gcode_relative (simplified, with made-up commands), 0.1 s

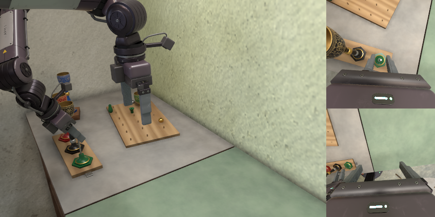R 527 -264 1111, 0 0 -100, 0 -100 0, 110. L 415 19 934, 49 14 -86, 28 -96 0, 32. Base. Camera 320 -886 1406, 37 83 -42, 90 -43 -6

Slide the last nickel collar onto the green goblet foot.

T1 G91 G1 X-0.3 Y-0.2 Z0.1
T2 G91 G1 X1.6 Y2.0 Z22.1
